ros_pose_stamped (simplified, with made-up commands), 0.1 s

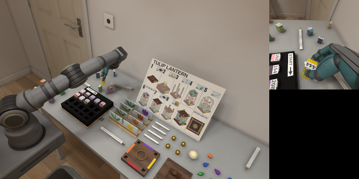R 559 37 926, -53 5 -85, 57 76 -31, 22, tips 13 21 104, 18 55 105, 4 56 105. Base. Camera -56 -651 1627, 61 45 -65, 62 -78 5
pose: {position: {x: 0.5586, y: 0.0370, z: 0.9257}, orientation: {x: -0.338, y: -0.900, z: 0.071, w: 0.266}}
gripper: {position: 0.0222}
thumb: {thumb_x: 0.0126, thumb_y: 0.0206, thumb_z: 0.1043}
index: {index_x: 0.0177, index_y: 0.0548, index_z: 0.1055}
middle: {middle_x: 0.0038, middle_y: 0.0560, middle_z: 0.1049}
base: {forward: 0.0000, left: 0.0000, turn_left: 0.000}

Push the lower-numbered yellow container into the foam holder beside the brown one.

pose: {position: {x: 0.5245, y: 0.0268, z: 0.9255}, orientation: {x: -0.170, y: -0.941, z: 0.139, w: 0.256}}
gripper: {position: 0.0077}
thumb: {thumb_x: 0.0150, thumb_y: 0.0439, thumb_z: 0.0965}
index: {index_x: 0.0169, index_y: 0.0381, index_z: 0.0997}
middle: {middle_x: 0.0039, middle_y: 0.0485, middle_z: 0.1020}
